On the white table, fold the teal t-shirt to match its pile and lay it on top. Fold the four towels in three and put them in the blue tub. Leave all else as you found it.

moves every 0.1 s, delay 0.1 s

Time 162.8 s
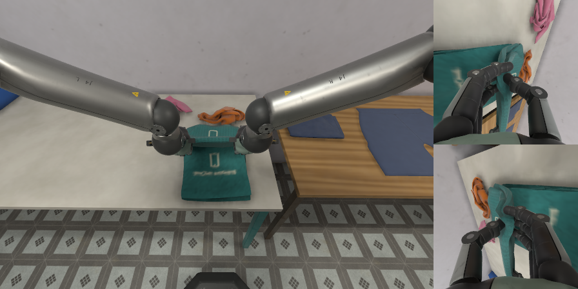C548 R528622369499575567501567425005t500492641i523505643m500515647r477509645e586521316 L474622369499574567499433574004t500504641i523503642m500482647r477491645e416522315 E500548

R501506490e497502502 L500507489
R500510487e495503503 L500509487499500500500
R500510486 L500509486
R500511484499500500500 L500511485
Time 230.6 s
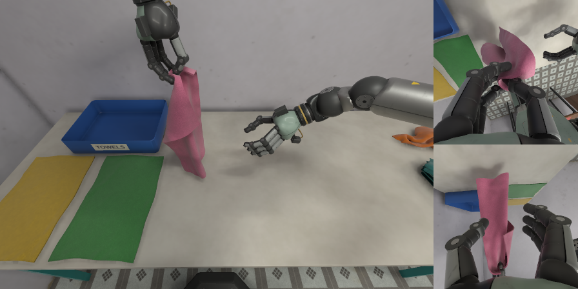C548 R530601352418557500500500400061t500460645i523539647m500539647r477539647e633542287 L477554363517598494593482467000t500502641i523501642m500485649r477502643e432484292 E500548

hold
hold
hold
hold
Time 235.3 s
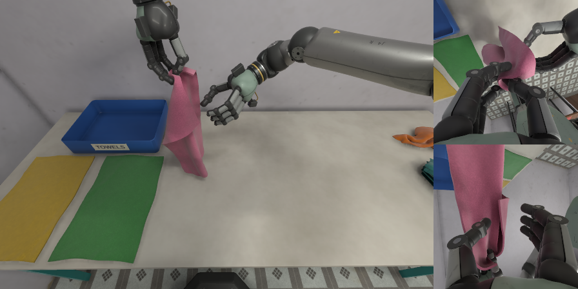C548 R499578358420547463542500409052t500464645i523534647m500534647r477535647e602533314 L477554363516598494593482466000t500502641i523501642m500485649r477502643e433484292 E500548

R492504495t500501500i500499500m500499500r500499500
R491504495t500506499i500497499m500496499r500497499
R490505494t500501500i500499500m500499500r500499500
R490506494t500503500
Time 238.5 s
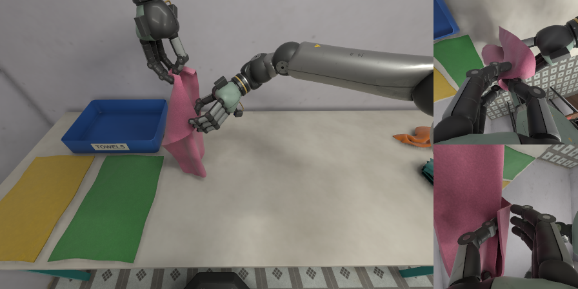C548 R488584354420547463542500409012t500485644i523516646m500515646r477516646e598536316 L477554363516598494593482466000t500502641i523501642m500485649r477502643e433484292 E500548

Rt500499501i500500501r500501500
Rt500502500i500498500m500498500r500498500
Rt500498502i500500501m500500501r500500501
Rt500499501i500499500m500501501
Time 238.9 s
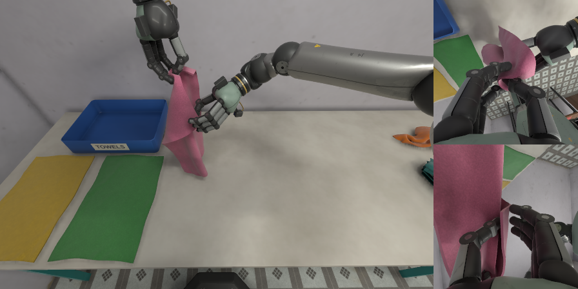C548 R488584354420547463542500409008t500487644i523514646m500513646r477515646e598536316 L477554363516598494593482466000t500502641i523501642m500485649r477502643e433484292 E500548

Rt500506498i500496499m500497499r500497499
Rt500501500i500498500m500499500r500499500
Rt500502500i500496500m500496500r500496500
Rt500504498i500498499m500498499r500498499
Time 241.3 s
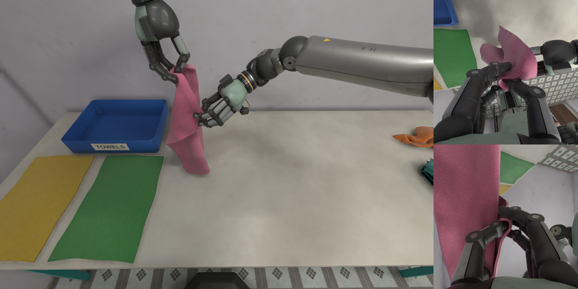C548 R494583355422553468539501408000t500497642i523497642m500513647r477500642e602532313 L478554364520598499598480492000t500502641i523501642m500485649r477501643e427486293 E500548

R512496502503503495500 L501500502500485499500
R512495503503503494500 L501499502500485499500i500503499
R512494504503504494500 L502499502500486498500
R512493504504504494500 L502500502500485498500
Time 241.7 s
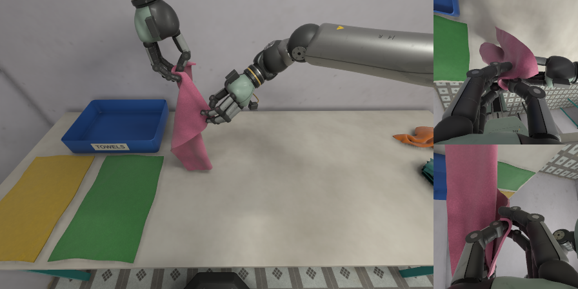C548 R499581357425561474534502406000t500498642i523497642m500513647r477500642e604527311 L479554366522597503596477514000t500502641i523502642m500485649r477501643e423488294 E500548

R513493504504504493500 L502500502501485499500r500504498
R513493504504504493500 L502499502501485499500
R513492504504504493500 L502499502501485498500
R512491505505504493500 L502499502501486498500
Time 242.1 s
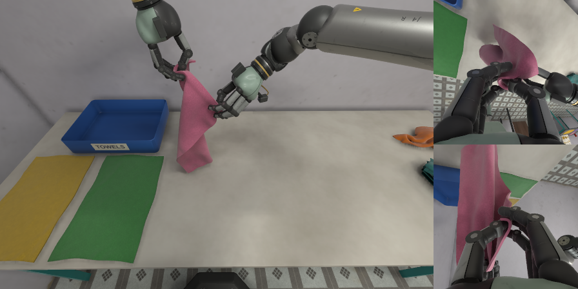C548 R505578360430569483528505404000t500498642i523497642m500513647r477499642e605520307 L480554368523597510590475535000t500502641i523502642m500485649r477501643e420490295 E500548

R512491506505504492500 L502499503501486498500i500503499
R512490505504504492500r500498499 L502499503501485499500
R511490505504505492500 L502500502501485499500
R511489506505505491500 L503500502501485499500t500484490
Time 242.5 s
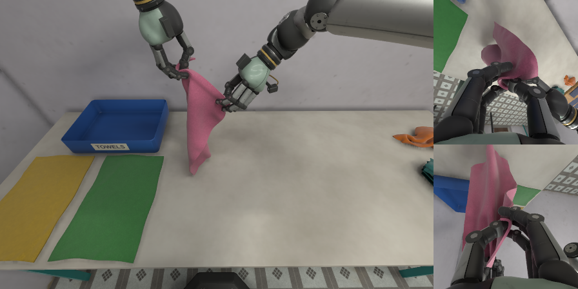C548 R511575363438578492523508403000t500498642i523497642m500513647r477499642e604513304 L481554369522596516580472554000t500502641i523503642m500485649r477501643e419492296 E500548

R511489506505505491500 L503499503501485498500
R510489506505505492500 L502499503501486498500
R510488505505505491500t500516490 L502499503501486499500
R509487506506505491500 L502499502501485499500
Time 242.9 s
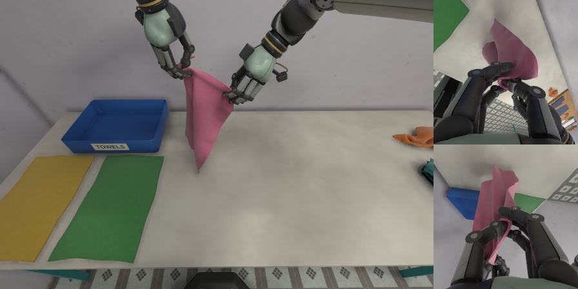C548 R516570366448586503517513402000t500498642i523497641m500513647r477499642e601505301 L482554372520595522565470570000t500502641i523503642m500485649r477501643e418493297 E500548

R509488506506506491500 L503499502502485499500
R508488506505506491500 L502500502502485499500m500522492e506497501
R507488505505506490500 L502500502501485499500
R507488505506506490500 L502499502501485499500e510496500
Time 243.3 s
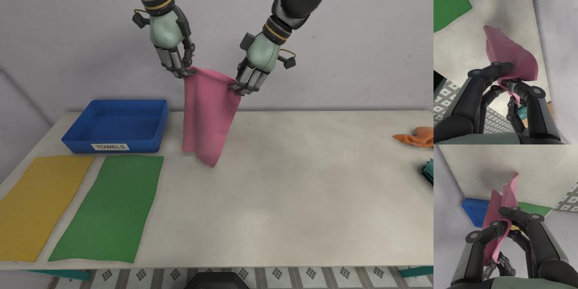C548 R520565370461591514510519402000t500498642i523497641m500513647r477499642e596498298 L483555373516595528547468582000t500502641i523503642m500485649r477501643e420492298 E500548

R506488506506506490500i500499500 L502499502502485499500m500522491
R505488506506506490500 L502498502502485500500
R505488505506506490500 L502499502502485500500
R505489505506506490500m500481493 L502499502502485500500e512496501
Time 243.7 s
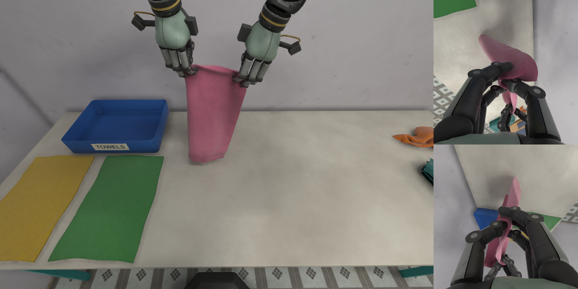C548 R523560373477594525505527404000t500498642i523496642m500513647r477499642e589492295 L484554375510594533527465590000t500502642i523503642m500485649r477500643e424491298 E500548

R504489504506506490500 L502499501502486499500e514493498
R504489504506506490500 L501499501502485500500
R503489503507506489500 L500500500502485500500
R502491503506506490500t500517490 L500499500502486500500e514497500
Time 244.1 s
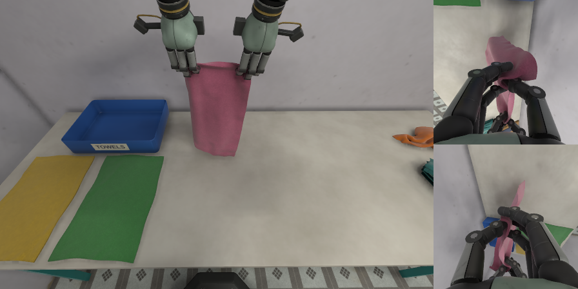C548 R525556376494594535502535406000t500498642i523496642m500513647r477499642e579486293 L486554376503593537507463593000t500502642i523503642m500485649r477500643e429489297 E500548

R502494501504504494500 L499499500
L498499499500497500500
Rr500497499
hold
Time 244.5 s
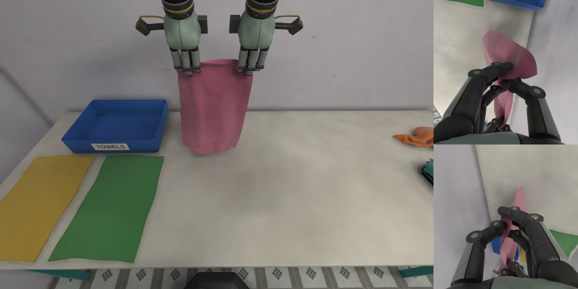C548 R525554376500593538500538407000t500498642i523496642m500514647r477500642e575485292 L486554376500593538500462593000t500502642i523503642m500485649r477500643e432488297 E500548

hold
hold
hold
hold
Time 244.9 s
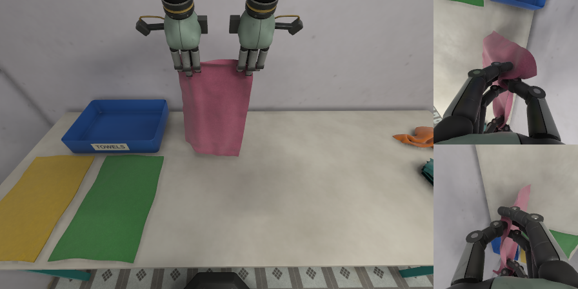C548 R525554376500593538500538407000t500498642i523496642m500514647r477499642e575485292 L486554376500593538500462593000t500502642i523503642m500485649r477500643e432488296 E500548

L498499499
hold
hold
hold
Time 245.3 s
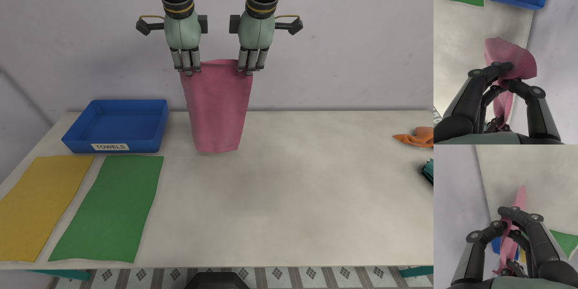C548 R525554376500593538500538407000t500498642i523496642m500514647r477499642e575485292 L486554376500593538500462593000t500502642i523503642m500485649r477500643e432488296 E500548

hold
hold
hold
hold
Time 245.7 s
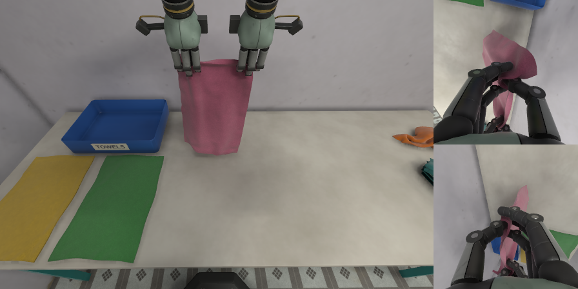C548 R525554376500593538500538407000t500498642i523496642m500514647r477499642e575485292 L486554376500593538500462593000t500502642i523503642m500485649r477500643e432488296 E500548

hold
hold
hold
hold
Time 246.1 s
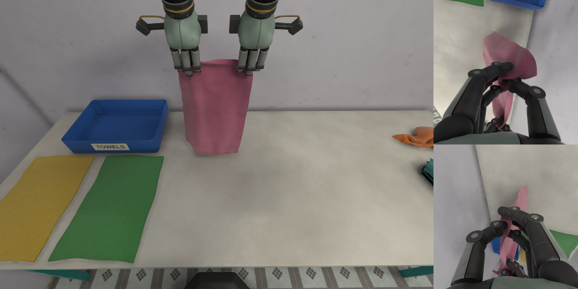C548 R525554376500593538500538407000t500498642i523496642m500514647r477499642e575485292 L486554376500593538500462593000t500502642i523503642m500485649r477500643e432488296 E500548

hold
hold
hold
hold
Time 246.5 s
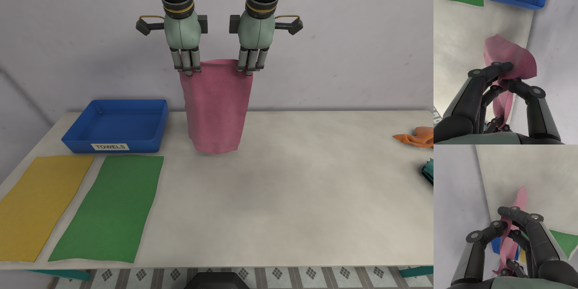C548 R525554376500593538500538407000t500498642i523496642m500514647r477499642e575485292 L486554376500593538500462593000t500502642i523503642m500485649r477500643e432488296 E500548

hold
hold
hold
hold
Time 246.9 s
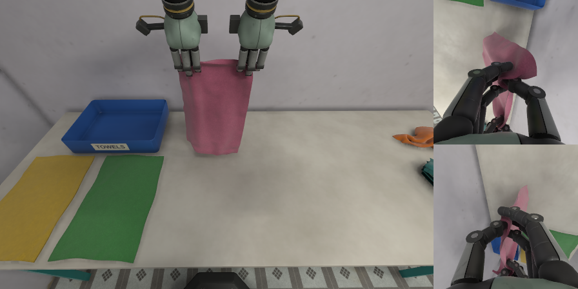C548 R525554376500593538500538407000t500498642i523496642m500514647r477499642e575485292 L486554376500593538500462593000t500502642i523503642m500485649r477500643e432488296 E500548

hold
hold
hold
hold
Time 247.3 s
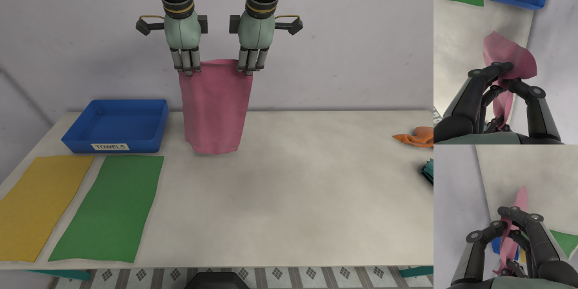C548 R525554376500593538500538407000t500498642i523496642m500514647r477499642e575485292 L486554376500593538500462593000t500502642i523503642m500485649r477500643e432488296 E500548

hold
hold
hold
hold
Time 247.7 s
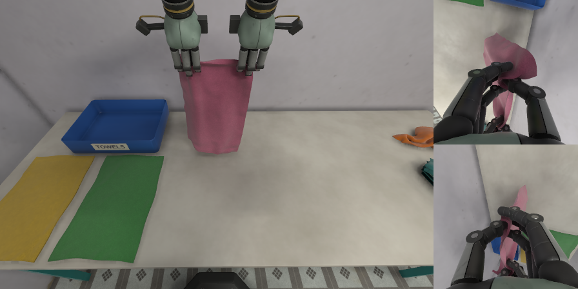C548 R525554376500593538500538407000t500498642i523496642m500514647r477499642e575485292 L486554376500593538500462593000t500502642i523503642m500485649r477500643e432488296 E500548

hold
hold
hold
hold
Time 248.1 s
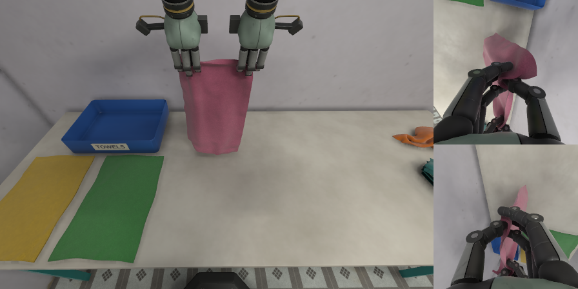C548 R525554376500593538500538407000t500498642i523496642m500514647r477499642e575485292 L486554376500593538500462593000t500502642i523503642m500485649r477500643e432488296 E500548

hold
hold
hold
hold
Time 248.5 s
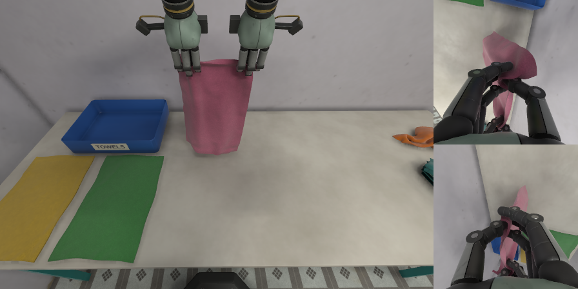C548 R525554376500593538500538407000t500498642i523496642m500514647r477499642e575485292 L486554376500593538500462593000t500502642i523503642m500485649r477500643e432488296 E500548

hold
hold
hold
hold
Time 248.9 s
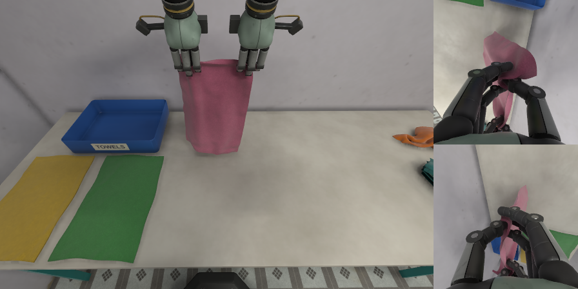C548 R525554376500593538500538407000t500498642i523496642m500514647r477499642e575485292 L486554376500593538500462593000t500502642i523503642m500485649r477500643e432488296 E500548

hold
hold
hold
hold
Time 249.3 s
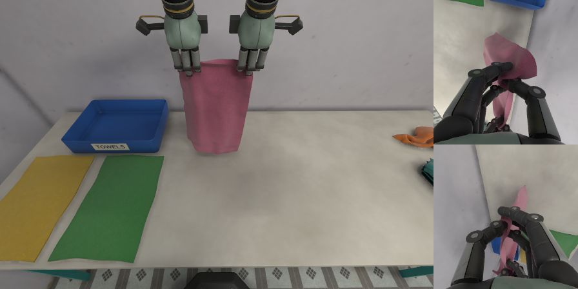C548 R525554376500593538500538407000t500498642i523496642m500514647r477499642e575485292 L486554376500593538500462593000t500502642i523503642m500485649r477500643e432488296 E500548

hold
hold
hold
hold
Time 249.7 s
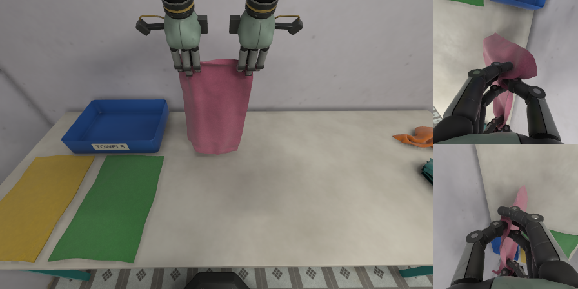C548 R525554376500593538500538407000t500498642i523496642m500514647r477499642e575485292 L486554376500593538500462593000t500502642i523503642m500485649r477500643e432488296 E500548

hold
hold
hold
hold
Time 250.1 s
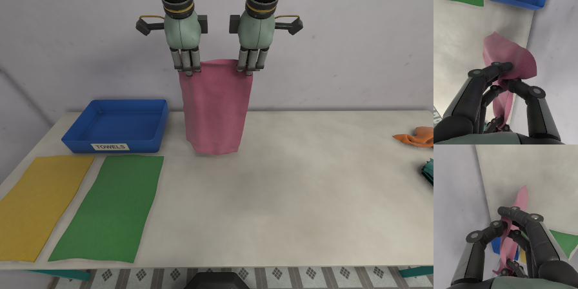C548 R525554376500593538500538407000t500498642i523496642m500514647r477499642e575485292 L486554376500593538500462593000t500502642i523503642m500485649r477500643e432488296 E500548

R500500506502500500500 L500500506502500500500
R498501514504501500500 L502501513504500500500
R499502519505501500500e494504507 L502502518506500500500
R500503521506500500500e496504507 L501502521507500500500
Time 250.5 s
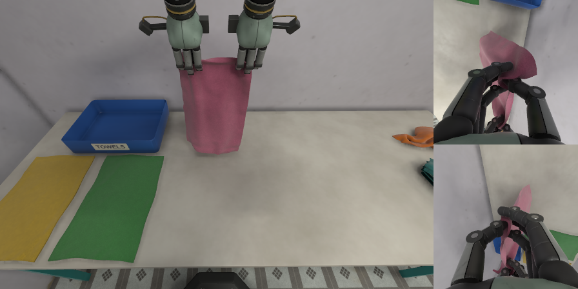C548 R525555382501591542500542409000t500498642i523496642m500514647r477499642e573486294 L487555382500590543499457590000t500502642i523503642m500485649r477500643e433489298 E500548

R500502522507499501500e498506508 L500502522507500500500
R501502522508500501500 L500502522507500501500
R501503524508500500500 L500502524507500500500
R500503525507500500500e496513515 L500503525507500500500
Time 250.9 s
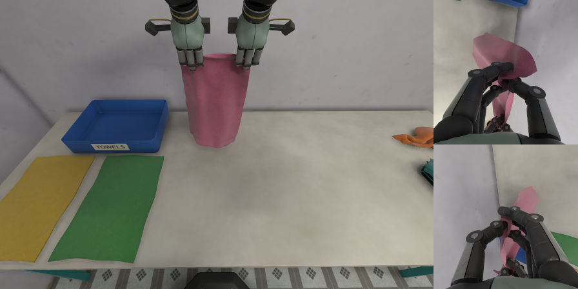C548 R525556393500586552500552414000t500498642i523496642m500514647r477499642e572488297 L487556393500586551500449586000t500502642i523503642m500485649r477500643e435492301 E500548

R500504526507500500500e498516517 L500504526507500500500
R500505527507500500500m500480493e497516516 L499504526507500500500
R500504526506500500500e494514513 L500505525506500500500
R500504524506500500500 L500504525506500500500t500483490
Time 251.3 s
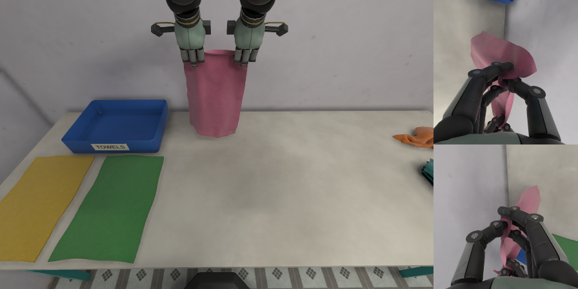C548 R525558405500581559500559419000t500498642i523496642m500514648r477499642e571494302 L487558404500581559500441581000t500502642i523503642m500485649r477500643e438496305 E500548

R500505524505500501500t500517489i500499499 L499505524506500500500
R500506523505500501500e495519516 L499505523505500500500
R500506521505500500500e495519515 L499506522504500500500r500505498
R501506520504500500500 L500506520504500500500
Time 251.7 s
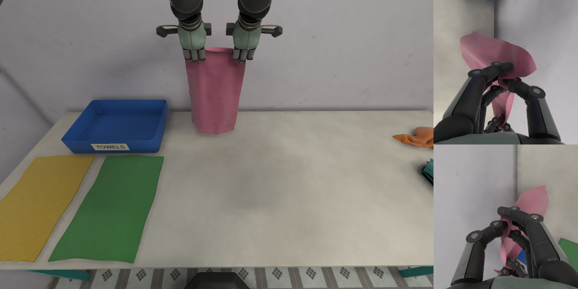C548 R525561416500577564500564423000t500498642i523495641m500513648r477499642e569500308 L487561416500577564500436577000t500502642i523503642m500485649r477500643e442501309 E500548

R500505518503500500500 L500505517504500500500
R500505513503500500500 L499505513503500500500
R499508503 L499508503
R500512493 L499512493
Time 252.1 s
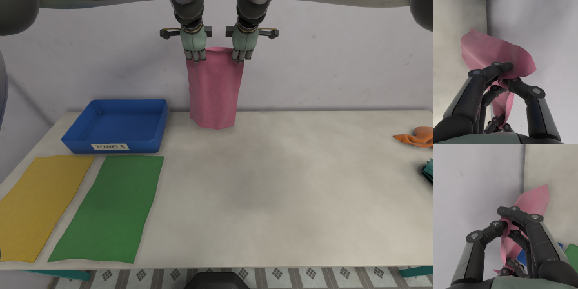C548 R525564422500574567500567426000t500498642i523495641m500513648r477499642e567504310 L487564421500574567500433574000t500502642i523503642m500485649r477500643e444504311 E500548

R501513488 L499514488
R501514486 L500514487e494501501
R500515485 L500515486e494500500
R500514484 L500514484
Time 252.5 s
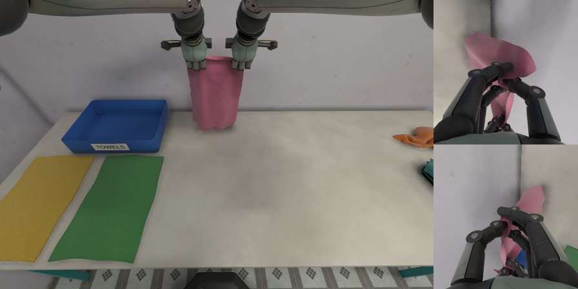C548 R525571417500574567500567426000t500498642i523495641m500513648r477499642e571504310 L487571417500574567500433574000t500502642i523503642m500485649r477500643e439504311 E500548

R500513482499500500500 L500513482
R500512480 L499512480
R501511478499500500500 L499511477499500500500
R501511476498500500500 L500510476498500500500
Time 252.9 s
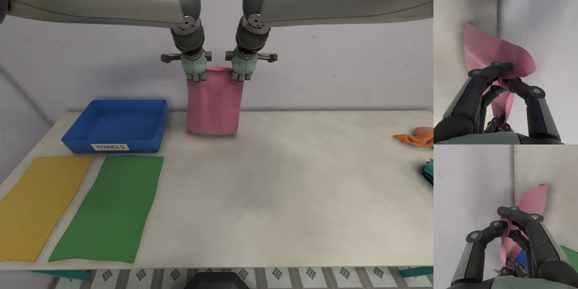C548 R525577409500575566500566425000t500498642i523495641m500513648r477499642e576504309 L487577408500575567500433575000t500502642i523503642m500485649r477500643e435503310 E500548

R501511475497500500500 L500510475497500500500
R500511475497500500500 L500512474497500500500
R500512474497501500500e504498497 L500512475497499500500
R500513473497501500500 L500513474497499500500
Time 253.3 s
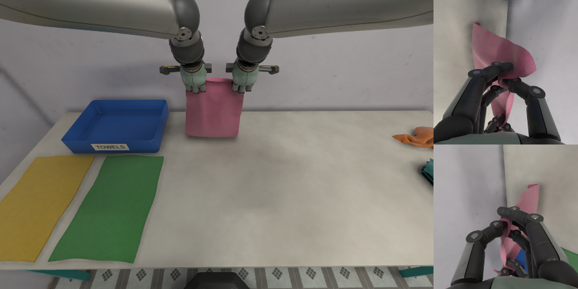C548 R525582398500577563500563423000t500498642i523495641m500513648r477499642e580503308 L487582398500577564500436577000t500502642i523503642m500485649r477500643e431502309 E500548

R500514474497500500500 L500514474497500500500
R500515475 L500516475e496500500
R501517476498500500500 L499517476498500500500
R501518476497500500500 L500518475497500500500
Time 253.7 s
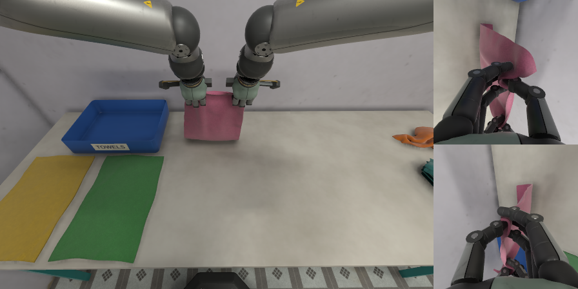C548 R525589388500579561500561421000t500498642i523495641m500513648r477499642e583503307 L487589387500579561500439579000t500502642i523503642m500485649r477500643e428502309 E500548

R500519476497500500500 L500519475497500500500
R500518477497500500500 L500518478497500500500
R500511485 L499511486
hold
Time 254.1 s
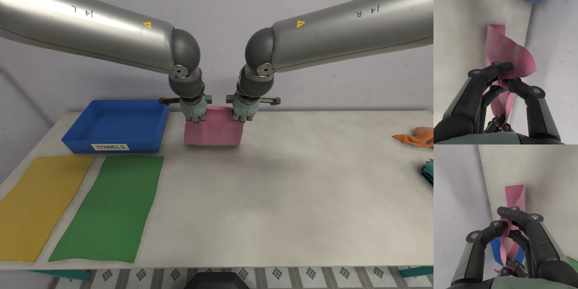C548 R525597379499581558500558419000t500498642i523495641m500513648r477499642e585505308 L487597379500581558500442581000t500502642i523503642m500485649r477500643e427504309 E500548

Li500503498
hold
hold
hold
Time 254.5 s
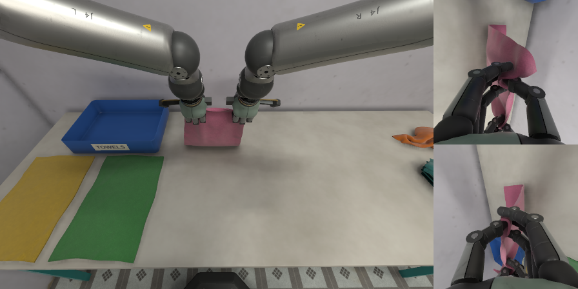C548 R525597379499582558500558418000t500498642i523495641m500513648r477499642e584505308 L487597379500582558500442582000t500502642i523503642m500485649r477500643e427504309 E500548

hold
hold
hold
hold
